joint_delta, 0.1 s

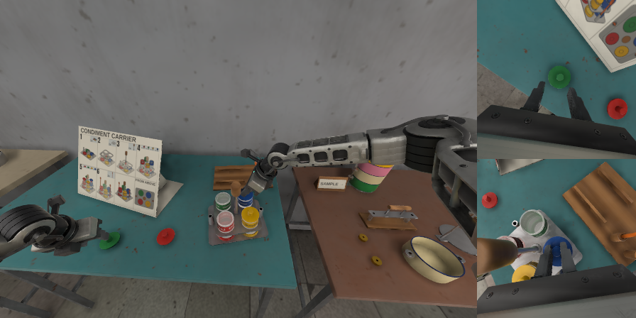R joints 89 43 -113 95 -90 39 -5, 511 -134 110, 26 39 -88, 83 -56 0, 16. L joints 41 67 -59 106 -127 65 48, 457 348 76, 36 5 -93, 13 -99 0, 44. Torso joints 467. Base. Camera 126 -20 555, 78 -18 -60, -23 -97 0

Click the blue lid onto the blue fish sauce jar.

R507503504504505509500492 L500500500500500500500500 B500500500
